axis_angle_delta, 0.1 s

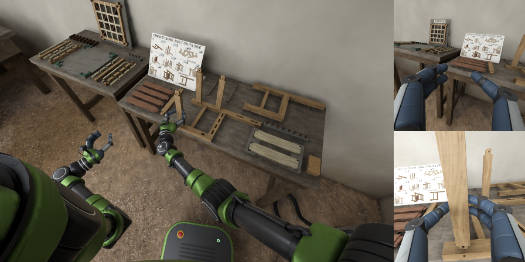R 678 186 954, 94 -35 -1, -35 -94 1, 28, tips 0 -23 145, 12 21 146, -12 21 146. L 491 541 934, 100 4 0, 4 -100 0, 43, tips 0 31 145, 12 -30 147, -12 -30 147. Base. Head 8 55. Camera 105 13 1630, 57 8 -82, 14 -99 0

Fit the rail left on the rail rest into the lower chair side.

right position: 0.0 0.0 -0.7; rotation: 0.90 0.24 -0.36 0.1; gripper: 1.3; thumb: 0.0 2.8 -1.2; index: 0.0 -2.5 -1.1; middle: 0.0 -2.4 -1.0
left position: 0.0 0.0 0.0; rotation: -0.94 -0.33 -0.06 0.1; gripper: 4.3; thumb: 0.0 0.0 0.0; index: 0.0 0.0 0.0; middle: 0.0 0.0 0.0
base: 0.0 0.0 0.0
